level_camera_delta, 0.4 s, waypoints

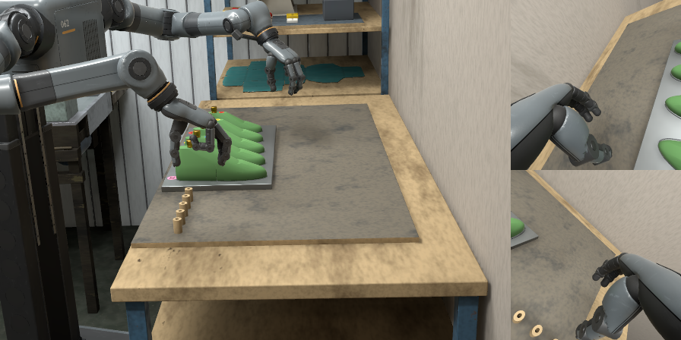R -135 465 1448, 1 100 -1, 100 0 6, 75, tips 17 1 123, 28 92 125, 6 92 125, -13 40 67. L 57 464 2058, 0 100 -1, -79 0 61, 50, tips 17 -13 124, 27 -79 125, 6 -80 125, -13 -40 67. Base. Camera 634, -1 32 95, 100 4 0

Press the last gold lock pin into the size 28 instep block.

done
